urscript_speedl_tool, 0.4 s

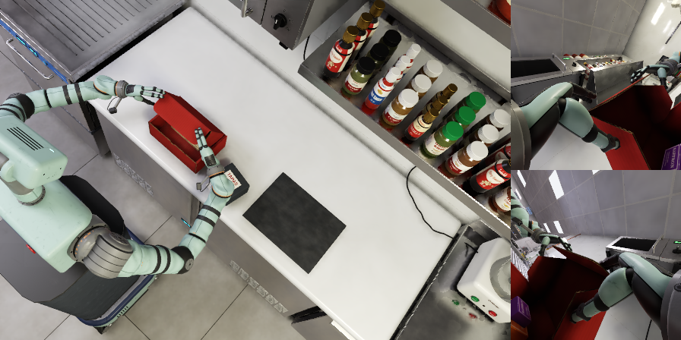R 19 1381 713, -25 36 90, -30 -91 28, 81, tips 13 -10 103, 18 89 104, 4 91 106. L -151 1361 860, 90 42 -7, -41 90 15, 81, tips 14 6 103, 18 -88 105, 3 -88 106. Base. Camera 1575, 14 91 40, 99 -16 0

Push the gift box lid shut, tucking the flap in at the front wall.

speedl(in_tool([-0.006, -0.009, -0.012, 0.00, 0.00, 0.00]), a=5) # right
rq_move(0) # right
set_thumb([0.000, 0.000, 0.000]) # right
set_index([0.000, 0.000, 0.000]) # right
set_middle([-0.002, -0.002, 0.000]) # right
speedl(in_tool([-0.023, -0.047, -0.031, -0.38, -0.07, -0.55]), a=5) # left
rq_move(0) # left
set_thumb([-0.003, 0.010, 0.000]) # left
set_index([0.000, 0.000, 0.000]) # left
set_middle([0.002, 0.001, -0.003]) # left
set_base([0.000, 0.000, 0.000])
